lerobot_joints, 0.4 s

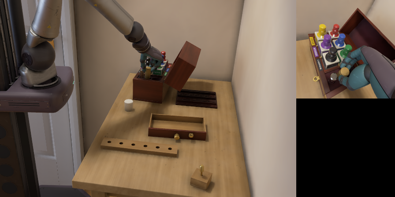R joints 29 26 49 119 30 12 -41, 459 200 142, -14 25 -96, 86 52 1, 17, tips 15 29 124, 24 59 124, 6 61 126, -10 43 56, -22 41 51. Torso joints 666. Base. Camera 443 -1123 667, 1 89 -45, 100 0 3
{"j1.pos": 28.7, "j2.pos": 25.7, "j3.pos": 48.7, "j4.pos": 119.3, "j5.pos": 29.6, "j6.pos": 12.2, "j7.pos": -41.4, "grip.pos": 17, "thumb_x.pos": 14.7, "thumb_y.pos": 28.7, "thumb_z.pos": 123.8, "index_x.pos": 23.7, "index_y.pos": 59.4, "index_z.pos": 124.4, "middle_x.pos": 5.9, "middle_y.pos": 61.4, "middle_z.pos": 125.6, "ring_x.pos": -10.0, "ring_y.pos": 43.0, "ring_z.pos": 55.5, "little_x.pos": -22.0, "little_y.pos": 41.4, "little_z.pos": 50.8, "t1.pos": 666.1, "forward.pos": 0.0, "left.pos": 0.0, "turn_left.pos": 0.0}

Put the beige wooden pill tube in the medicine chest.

{"j1.pos": 21.6, "j2.pos": 23.7, "j3.pos": 42.6, "j4.pos": 119.4, "j5.pos": 26.9, "j6.pos": 10.7, "j7.pos": -38.1, "grip.pos": 2, "thumb_x.pos": 16.2, "thumb_y.pos": 49.0, "thumb_z.pos": 117.3, "index_x.pos": 22.2, "index_y.pos": 51.7, "index_z.pos": 121.7, "middle_x.pos": 5.9, "middle_y.pos": 49.3, "middle_z.pos": 120.7, "ring_x.pos": -10.2, "ring_y.pos": 42.8, "ring_z.pos": 55.6, "little_x.pos": -21.4, "little_y.pos": 41.6, "little_z.pos": 51.5, "t1.pos": 666.1, "forward.pos": 0.1, "left.pos": -0.1, "turn_left.pos": 0.0}
